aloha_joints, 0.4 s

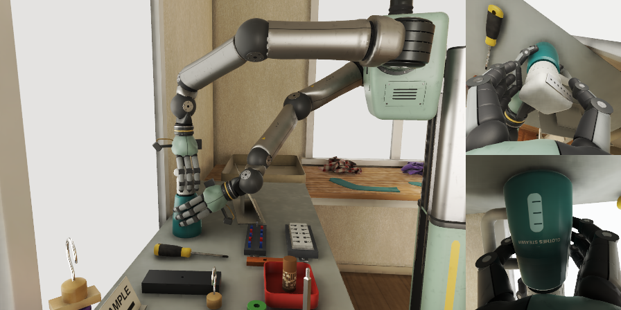R joints 64 -19 -124 47 -12 -55 39, 665 200 71, 88 14 -45, -15 99 0, 72, tips 0 -47 145, 23 46 146, 0 42 147, -23 35 146. L joints 95 18 -118 59 -69 17 -101, 661 198 168, 0 0 -100, 59 -81 0, 90, tips 0 53 145, 23 -52 147, 0 -55 147, -23 -51 147. Torso joints 887. Base. Camera 224 1163 436, 28 -95 -17, -96 -28 0
[1.651, 0.313, -2.054, 1.030, -1.209, 0.292, -1.761, 0.72, 0.000, 0.053, 0.145, 0.023, -0.052, 0.147, 0.000, -0.055, 0.147, -0.023, -0.051, 0.147, 1.113, -0.327, -2.159, 0.823, -0.206, -0.965, 0.686, 0.57, 0.000, -0.047, 0.145, 0.023, 0.046, 0.146, 0.000, 0.042, 0.147, -0.023, 0.035, 0.146, 0.887, 0.000, 0.000, 0.000]

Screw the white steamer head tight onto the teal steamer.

[1.606, 0.333, -1.946, 1.002, -1.278, 0.222, -0.926, 0.70, 0.000, 0.053, 0.145, 0.023, -0.052, 0.147, 0.000, -0.052, 0.147, -0.023, -0.052, 0.147, 1.111, -0.332, -2.161, 0.818, -0.209, -0.968, 0.684, 0.46, 0.000, -0.007, 0.136, 0.023, 0.019, 0.142, 0.000, 0.017, 0.142, -0.023, 0.019, 0.143, 0.886, 0.000, 0.000, 0.000]
